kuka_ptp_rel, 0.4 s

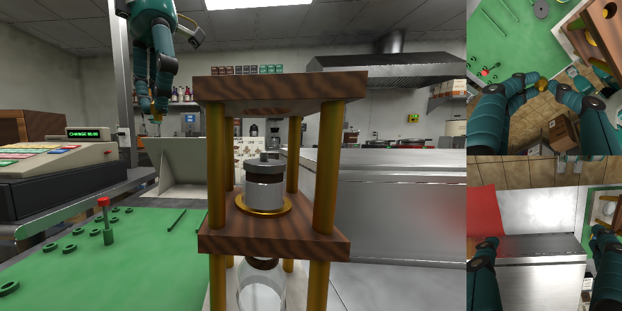R joints 104 89 -62 107 116 -109 -43, 377 -321 360, -1 0 -100, 0 100 0, 126, tips 0 -75 146, 12 74 147, -12 74 147. L joints 110 60 -70 100 -68 100 -66, 428 138 322, 1 0 -100, -69 -73 0, 9, tips 0 12 144, 12 -14 145, -12 -14 146. Torso joints 480. Base. Head 5 7. Camera 200 8 276, 99 8 -13, 8 -100 0

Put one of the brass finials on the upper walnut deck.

R: PTP_REL {A1 -0.09, A2 -0.09, A3 -0.08, A4 -0.04, A5 -0.05, A6 0.05, A7 -0.01}
L: PTP_REL {A1 8.30, A2 -13.99, A3 -1.63, A4 -14.12, A5 2.28, A6 2.00, A7 7.85}
L: GRIP(0.0)
